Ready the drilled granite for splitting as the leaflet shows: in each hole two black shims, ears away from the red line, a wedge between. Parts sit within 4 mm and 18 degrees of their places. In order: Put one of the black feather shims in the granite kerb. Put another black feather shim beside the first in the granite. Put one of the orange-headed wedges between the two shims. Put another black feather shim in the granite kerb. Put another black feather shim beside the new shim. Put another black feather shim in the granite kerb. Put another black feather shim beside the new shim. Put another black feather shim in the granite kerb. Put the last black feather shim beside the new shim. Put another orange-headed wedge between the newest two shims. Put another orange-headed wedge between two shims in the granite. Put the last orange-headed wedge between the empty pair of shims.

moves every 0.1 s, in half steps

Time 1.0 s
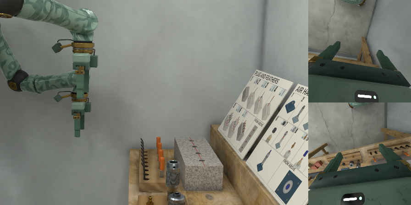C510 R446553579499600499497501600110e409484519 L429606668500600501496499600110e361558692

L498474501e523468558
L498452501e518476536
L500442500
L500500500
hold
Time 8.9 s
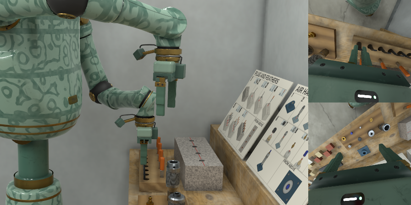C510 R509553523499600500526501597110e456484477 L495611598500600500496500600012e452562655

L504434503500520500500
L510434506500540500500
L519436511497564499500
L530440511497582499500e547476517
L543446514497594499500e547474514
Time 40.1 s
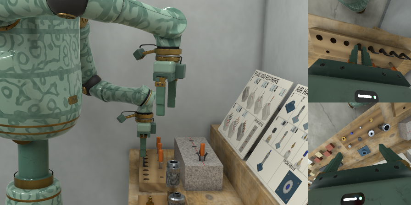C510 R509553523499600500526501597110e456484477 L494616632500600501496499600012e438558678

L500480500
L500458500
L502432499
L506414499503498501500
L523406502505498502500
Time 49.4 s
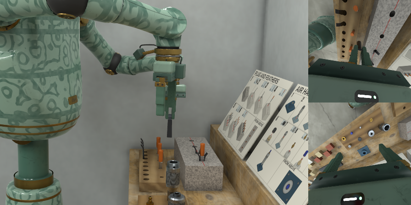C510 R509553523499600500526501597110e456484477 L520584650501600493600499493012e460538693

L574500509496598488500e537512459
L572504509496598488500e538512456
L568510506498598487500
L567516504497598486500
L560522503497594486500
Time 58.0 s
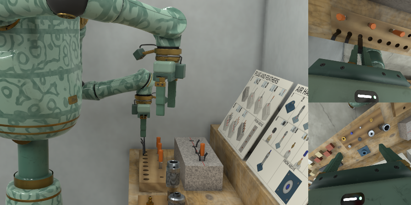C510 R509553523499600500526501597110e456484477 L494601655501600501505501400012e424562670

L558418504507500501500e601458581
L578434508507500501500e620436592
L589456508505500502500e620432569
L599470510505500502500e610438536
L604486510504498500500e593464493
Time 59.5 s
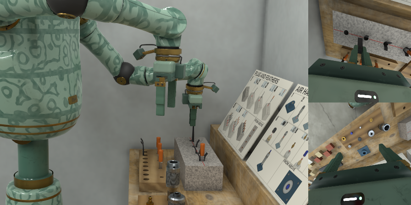C510 R509553523499600500526501597110e456484477 L541592659500599514507514401012e472545672

L500506487
L500512473499502498500
L500514473
L499512480
L500510487
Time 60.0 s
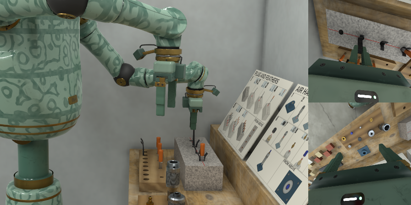C510 R509553523499600500526501597110e456484477 L541594654500599514506514401012e472546669

L501508493
L500506496
L498504496
L498508501493500499500
L498514505486500498500
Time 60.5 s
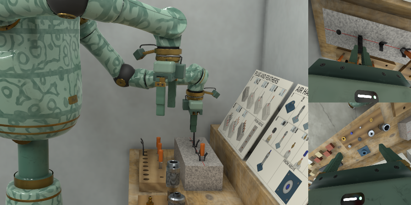C510 R509553523499600500526501597110e456484477 L541597653501599513506513401012e472546669

L497526513479500499500
L497538513479500499500
L497546508
L497546504
L498538501
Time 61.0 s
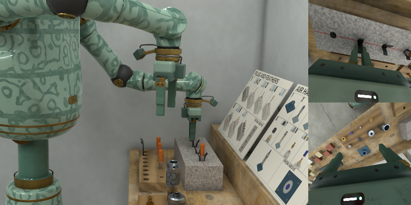C510 R509553523499600500526501597110e456484477 L541607655501600501506501400012e470547671

L500526500
L498514501
hold
hold
hold
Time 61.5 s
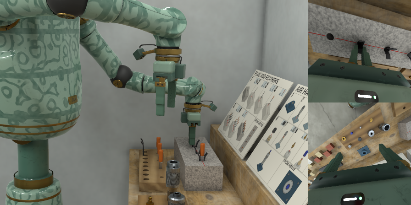C510 R509553523499600500526501597110e456484477 L541610655502600501506501400012e469548670

Le501504493
L500500500e496512479
L500500500500500500500e494518467
Le492520462
Le494518461
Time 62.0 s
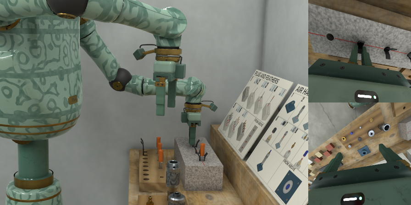C510 R509553523499600500526501597110e456484477 L541610656501600500506500400012e468551665

L497500499
hold
hold
L498502501498500501518
hold
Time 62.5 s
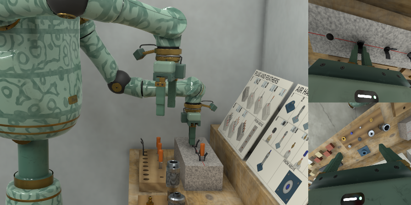C510 R509553523499600500526501597110e456484477 L541610655502600500506500400024e468552662

L500500500
hold
hold
L498486501e499504494
L498466501
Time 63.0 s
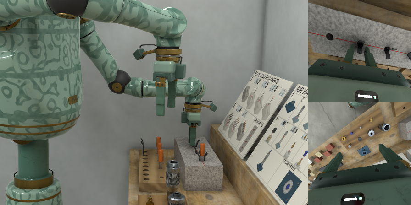C510 R509553523499600500526501597110e456484477 L541610656501600500506500400030e468552661

L479454504
L454454510
L426468517
L408484522501500502500
L400500524e412528520
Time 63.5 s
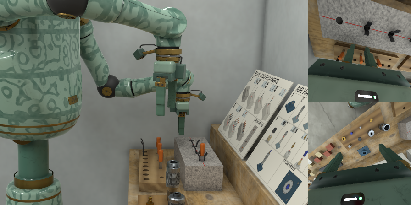C510 R509553523499600500526501597110e456484477 L530601658502600500506500400030e455558665

L398508525e406524518
L397514523e404516519
L400518524499502503500e404508522
L405522521e409502519
L416526520e416498516
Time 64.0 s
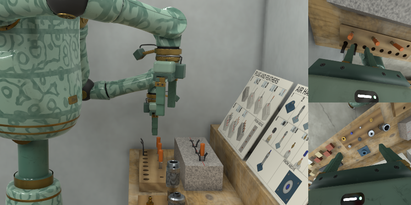C510 R509553523499600500526501597110e456484477 L504603664502600500505500400030e430562670

L436526515
L460524509501500502500
L480516505
hold
hold
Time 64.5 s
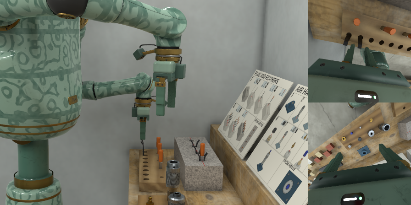C510 R509553523499600500526501597110e456484477 L492609667501600500505500400030e420561672

hold
L499518498
L499536498
L499538498500498500500
L500526500
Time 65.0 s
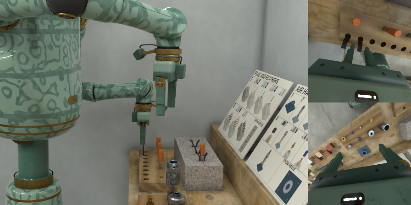C510 R509553523499600500526501597110e456484477 L492614666500600500505500400030e420561672

L500514500
hold
hold
hold
L498498501500500500470
hold
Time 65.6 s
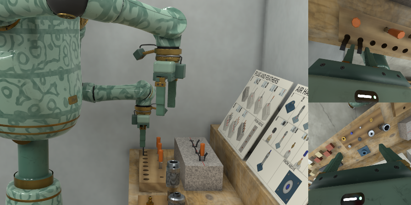C510 R509553523499600500526501597110e456484477 L492616666500600500505500400018e420561672

hold
hold
L499492498e501502493
L499480498e501502493
L499466498e502500499
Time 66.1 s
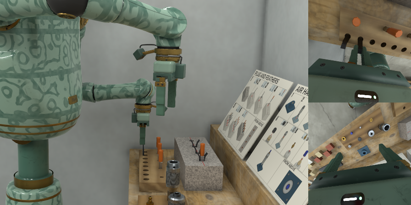C510 R509553523499600500526501597110e456484477 L492614666500600500505500400012e420561671

L500450500e504500503
L503438501500490500500e510502497
L504434500498470501500
L513434498498446501500
L524438499496426502500e541486537
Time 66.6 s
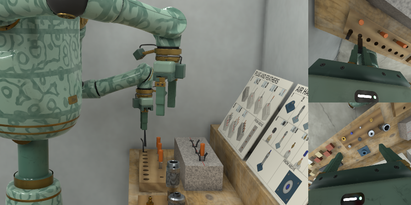C510 R509553523499600500526501597110e456484477 L494598666501600499532499405012e422562670

L537442502496410502500e553458592
L547450505495402503500e564436613
L555458506493400504500e568442582
L563464504493398504500e569460543
L567470504496400504500e569474517
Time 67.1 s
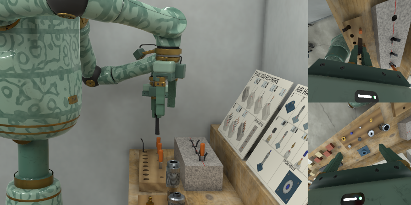C510 R509553523499600500526501597110e456484477 L508587667501600495594498465012e438550689

L571478507496400504500e567480504
L573486510496400504500e563482497
L573492512494400505500e562486489
L572496513495402507500e560488481
L572500513496400506500e559490475
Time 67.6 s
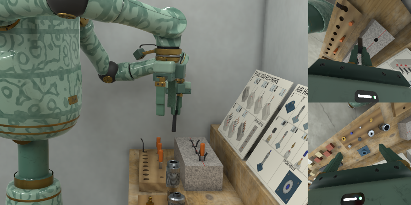C510 R509553523499600499526501597110e456484477 L527584670500600491586504551012e455546688

L572506513497400508500e556492469
L570512514496400509500e556492465
L563518513496404509500
L554524513497410508500
L539526510497424508500
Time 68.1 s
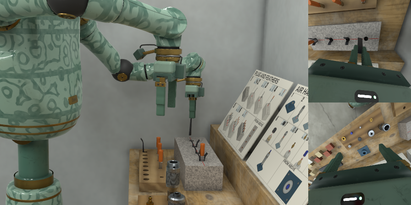C510 R510553523499600500526501597110e456484477 L543589674501599487517512598012e469543680

L522524507498442505500
L509518504499462503500
hold
L500502500500496500500
L500500500
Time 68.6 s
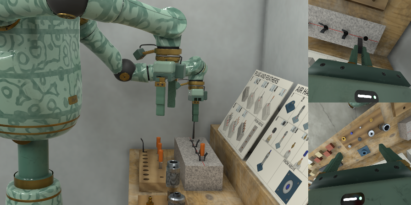C510 R509553523499600500526501597110e456484477 L545592674502599487494514599012e472542677

hold
L498498501
L499502507
L499508521501500502500
L502512526
L500514522501500502500
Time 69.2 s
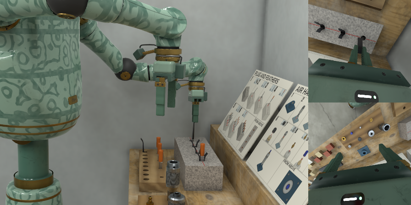C510 R509553523499600500526501597110e456484477 L545593678501599487494513599012e473541678

L498512514
L498508510
L498506505
L500504504
L498506501503500501500
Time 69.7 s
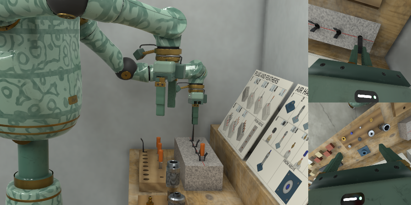C510 R509553523499600500526501597110e456484477 L545596680500599487494513599012e473541678

L500510496510500502500
L500520491518502500500
L501532488521502501500
L500542491516500501500
L502546495
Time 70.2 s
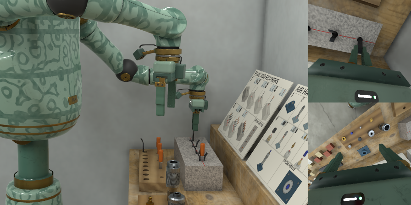C510 R509553523499600500526501597110e456484477 L546603678499600500494500600012e474542674

L499544498502500499500
L498534501
L500520500
hold
hold
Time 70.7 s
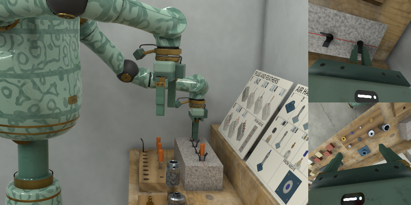C510 R509553523499600500526501597110e456484477 L546610678499600501494499600012e475543672

hold
L500502500500500500518
hold
L499500498
hold
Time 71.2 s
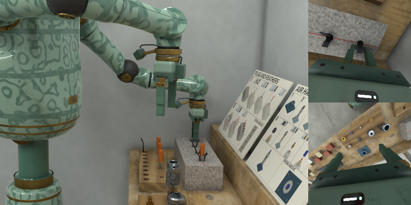C510 R510553523499600500526501597110e456484477 L546610678499600501494499600030e475543672

L498488501
L500468500
L484454499
L453452501
L420464502500500500500
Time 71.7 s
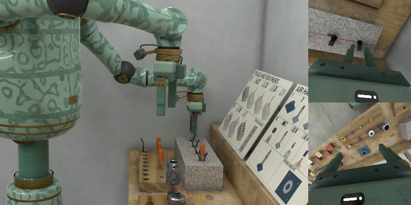C510 R510553523499600500526501597110e456484477 L542603678500600501494499600030e469545676

L398480502
L389496502e395528540
L386506501498500501500e394522534
L388514501
L388518501
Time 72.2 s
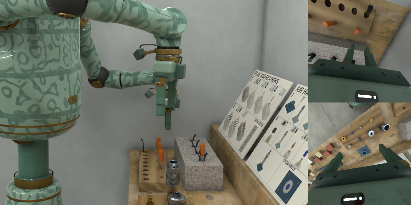C510 R509553523499600500526501597110e456484477 L518601678501600501495499600030e442551687

L393522501
L404526501500502500500e406502505
L424526500e426504495
L451526500
L473520500
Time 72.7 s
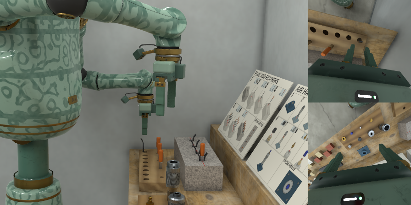C510 R509553523499600500526501597110e456484477 L493607678501600501496499600030e421552688

L489510501
hold
hold
L500518500
L500536500
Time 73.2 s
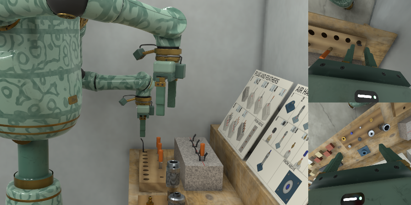C510 R509553523499600500526501597110e456484477 L492610678501600501496499600030e420552688

L497538499
L497528499500498500500
L498514501
L500504500500500500500
hold
L500498500
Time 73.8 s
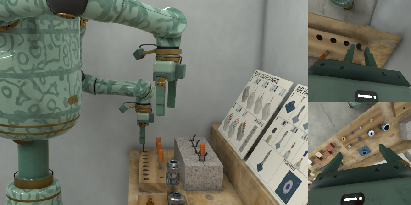C510 R509553523499600500526501597110e456484477 L492616678501600501495499600030e420553686

L500498500500500500470
hold
hold
hold
L500496500
L500480500
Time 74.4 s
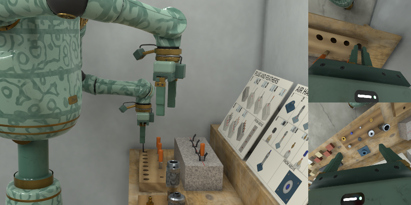C510 R509553523499600500526501597110e456484477 L492616678500600501495499600012e420553686

L500458500
L500432500502500499500
L504414500503500501500e512482528
L522408500505500502500e537478533
L543412501505500502500e564470537
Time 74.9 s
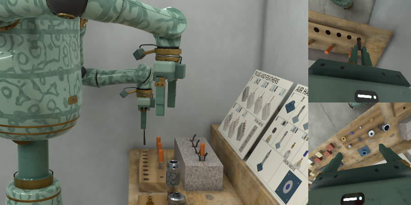C510 R509553523499600500526501597110e456484477 L494598678501600503495497600012e423549692

L566428502505500502500e584466534
L586444506505498502500e598472520
L598464507504498500500e603480499
L602480507506500499500e596490481
L602492507506500499500e591500463
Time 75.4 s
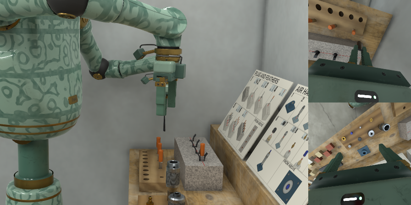C510 R510553523499600500526501597110e456484477 L516586679499600508494492599012e447543695

L601504505505500497500
L594514504505500497500
L581520504508502498500
L557522502
L533522499505500497500
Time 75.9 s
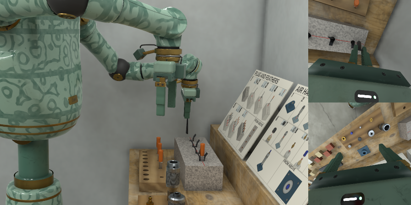C510 R510553523499600500526501597110e456484477 L538589681498599513494487599012e467542683

L514514497
L504506498
hold
hold
L500506487
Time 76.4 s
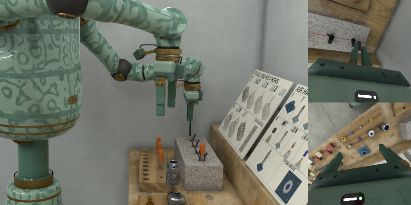C510 R509553523499600500526501597110e456484477 L540591681500599515494485599012e468543681

L500512473
L502516472
L501514479
L501510488
L499508494
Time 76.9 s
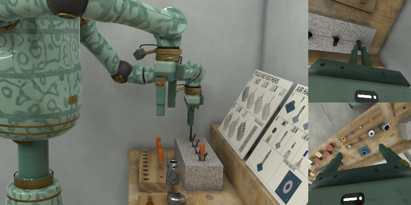C510 R509553523499600500526501597110e456484477 L540595675500599515494485599012e469544678

L499506494
L498506496498500501500
L498508501494500501500
L499514507487500500500
L496526511479500499500
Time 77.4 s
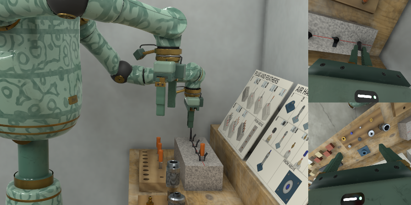C510 R509553523499600500526501597110e456484477 L540598676499600509494491599012e468544678

L497538513479500497500
L497544508
L497544504
L498538501500500500500
L498528501
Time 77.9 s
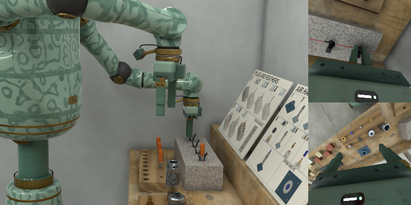C510 R509553523499600500526501597110e456484477 L540609677500600500494499600012e468545678

L500514500
hold
hold
L498500501
L498500501500500500521
hold
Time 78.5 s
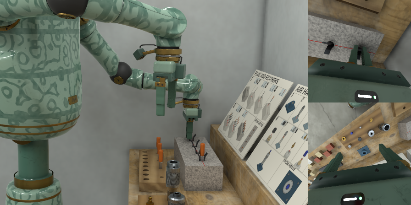C510 R509553523499600500526501597110e456484477 L540610677500600501494499600027e468545677

hold
hold
L500496500
L500480500
L495460498500502500500
L466456495500510500500
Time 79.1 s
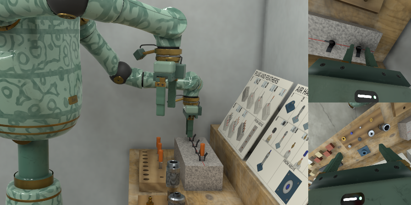C510 R510553523499600500526501597110e456484477 L540606677500600501494499600033e467545679

L435464490500518500500
L409480488500526500500
L397498487498532501500e407512543
L399512486498534501500e412510534
L411518489499532503500
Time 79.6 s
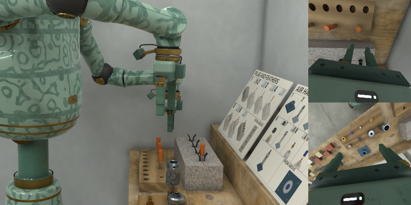C510 R509553523499600500526501597110e456484477 L518602674501600501518499598033e447548689

L435520490499528503500
L460518496498524501500
L480512497500514500500
L493506499
hold
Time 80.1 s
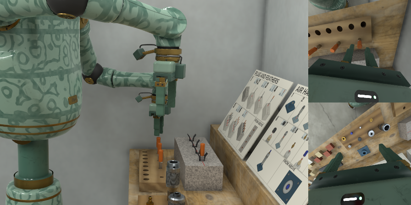C510 R509553523499600500526501597110e456484477 L508606673501600501534499594033e438548692

hold
L500524500
L500546500
L500546500
L499530498
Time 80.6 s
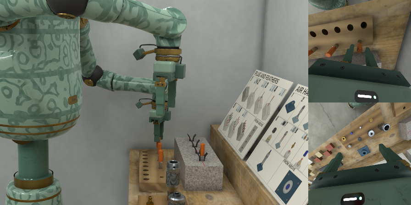C510 R509553523499600500526501597110e456484477 L509613673501600501534499594033e438550690

L497514499500500500500
L498504501
hold
hold
L500500500500500500467
hold
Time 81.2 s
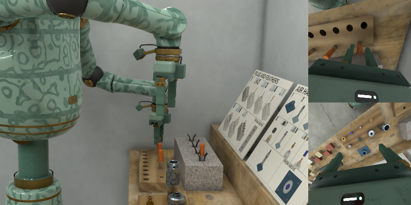C510 R509553523499600500526501597110e456484477 L509615673501600501534499594033e438550689

hold
hold
L497496499
L497480499
L500462500e500492509
L505440502e508486516
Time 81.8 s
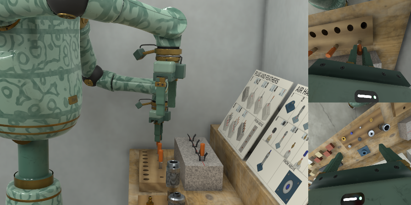C510 R509553523499600500526501597110e456484477 L509611673501600501534499594016e438550690

L514424502e518478522
L536420504e539474520
L555426508e559472510
L570434509e571474502
L575438511e573474494
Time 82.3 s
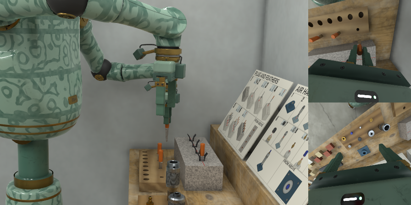C510 R509553523499600500526501597110e456484477 L517594674500600501534499594016e449543694

L577444510e574476487
L580450511499498498500e574476478
L577462510e570480469
L570476509
L547498505
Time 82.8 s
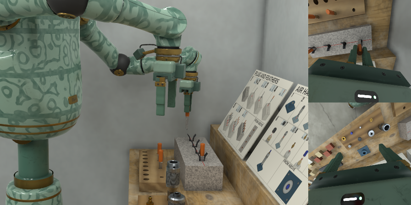C510 R510553523499600500526501597110e456484477 L539582677500600500533500594016e468537687

L526514503
L509514500
L500506500502500499500
hold
hold
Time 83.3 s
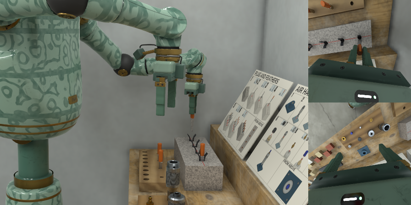C510 R509553523499600500526501597110e456484477 L542584678501600501533499594016e470538685

L500514500
L500530500
L498544501
L498550501
L500552500
